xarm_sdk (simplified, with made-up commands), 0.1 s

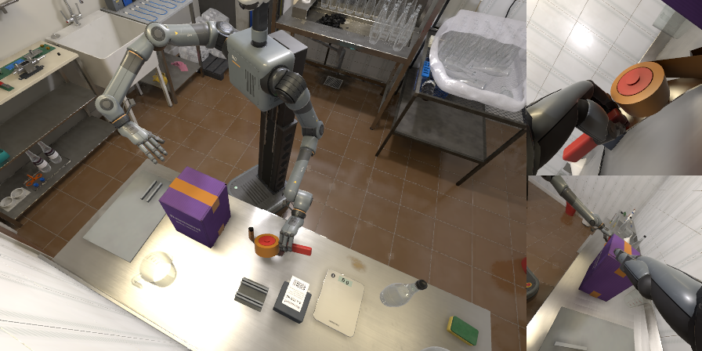R 617 -2 340, -3 9 -100, -28 95 10, 27, tips 58 103 74, 33 140 100, 6 153 102, -22 144 97. L 356 607 93, 44 46 -77, -80 -18 -57, 16, tips 19 -27 124, 25 -60 126, 6 -59 124, -14 -57 118. Base. Camera 706 819 1195, -38 -42 -83, -79 62 4
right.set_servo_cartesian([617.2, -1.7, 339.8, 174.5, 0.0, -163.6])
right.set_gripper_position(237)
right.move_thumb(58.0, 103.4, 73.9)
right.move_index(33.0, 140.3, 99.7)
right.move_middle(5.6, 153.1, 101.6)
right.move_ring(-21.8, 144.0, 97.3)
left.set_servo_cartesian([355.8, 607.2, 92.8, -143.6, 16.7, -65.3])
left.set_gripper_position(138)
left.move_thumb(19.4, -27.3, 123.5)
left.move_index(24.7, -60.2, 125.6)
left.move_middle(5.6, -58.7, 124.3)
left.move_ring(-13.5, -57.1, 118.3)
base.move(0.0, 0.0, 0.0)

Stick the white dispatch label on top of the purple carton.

right.set_servo_cartesian([617.0, -2.0, 340.0, 174.5, 0.0, -163.6])
right.set_gripper_position(236)
right.move_thumb(56.8, 103.7, 73.9)
right.move_index(33.2, 142.9, 95.9)
right.move_middle(5.6, 152.8, 101.8)
right.move_ring(-22.0, 144.6, 96.7)
left.set_servo_cartesian([347.5, 611.9, 79.5, -149.9, 12.3, -62.3])
left.set_gripper_position(9)
left.move_thumb(24.0, -64.0, 107.6)
left.move_index(22.6, -39.8, 116.5)
left.move_middle(5.6, -50.6, 120.6)
left.move_ring(-13.4, -52.0, 116.6)
